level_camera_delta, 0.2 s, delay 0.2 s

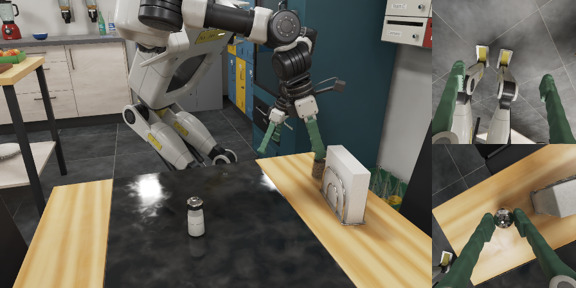R 266 376 813, 35 94 -3, -9 0 -100, 32. L 195 528 1206, -25 96 15, -52 -1 -85, 124. Camera 1222, -1 40 92, 100 3 0

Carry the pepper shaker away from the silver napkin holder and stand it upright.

R500471500500500500468 L500500500
